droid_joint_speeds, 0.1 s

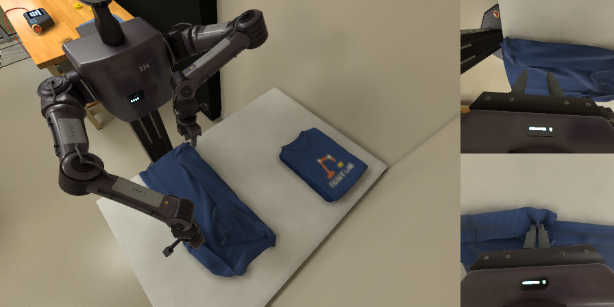R joints 88 16 -122 57 -60 15 35, 592 -163 22, 0 0 -100, -98 -20 0, 5. L joints 115 29 -112 138 -63 6 107, 292 64 182, 0 -9 -100, 100 0 0, 39. Torso joints 759. Base. Camera 819 -166 942, -41 35 -84, 65 76 0

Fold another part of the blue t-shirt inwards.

[0.06, 0.00, 0.03, 0.06, -0.07, -0.07, 0.11, 1.00, 0.00, 0.00, 0.00, 0.00, 0.00, 0.00, 0.00, 0.64, 0.000, 0.000, 0.000, 0.00]
